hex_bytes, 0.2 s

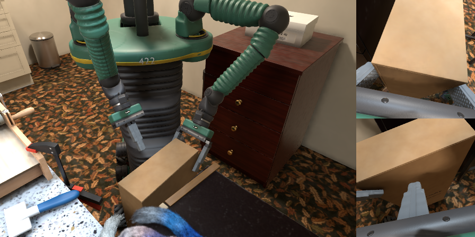R -130 609 658, 41 77 -49, -77 0 -64, 0. L 16 675 659, -44 74 -51, -76 0 64, 110. Base. Camera 1302, 0 59 81, 100 0 0

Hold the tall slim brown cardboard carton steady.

8018007FB800800800FFB8027FD804800800800000800800800
